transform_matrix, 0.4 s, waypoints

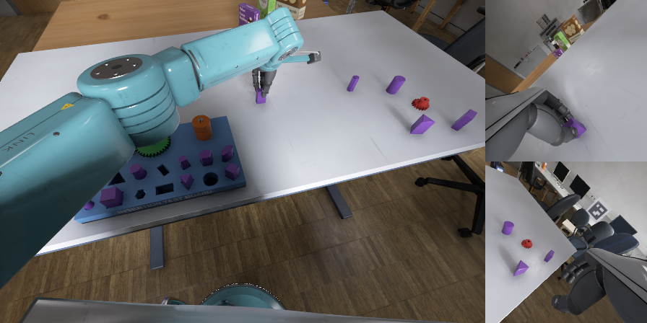R 487 -464 163, 0 0 -100, 50 -87 0, 35, tips 15 22 124, 21 72 126, 4 72 125. L 689 -29 46, 0 0 -100, -96 -29 0, 12, tips 16 -33 125, 21 -60 126, 4 -60 126. Camera 182 3 428, 55 3 -83, 5 -100 0
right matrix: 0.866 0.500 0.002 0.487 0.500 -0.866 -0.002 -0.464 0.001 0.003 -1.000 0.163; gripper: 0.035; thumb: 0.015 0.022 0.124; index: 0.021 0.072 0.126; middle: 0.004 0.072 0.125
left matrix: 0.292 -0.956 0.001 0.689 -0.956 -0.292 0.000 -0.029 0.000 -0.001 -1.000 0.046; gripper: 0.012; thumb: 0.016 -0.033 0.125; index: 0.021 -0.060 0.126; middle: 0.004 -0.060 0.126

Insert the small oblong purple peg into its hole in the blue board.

right gripper: 0.034; index: 0.021 0.071 0.125; middle: 0.003 0.072 0.125
left matrix: 0.281 -0.960 0.001 0.689 -0.960 -0.281 0.001 -0.029 -0.001 -0.001 -1.000 0.045; gripper: 0.000; thumb: 0.017 -0.051 0.118; index: 0.020 -0.049 0.122; middle: 0.004 -0.055 0.123
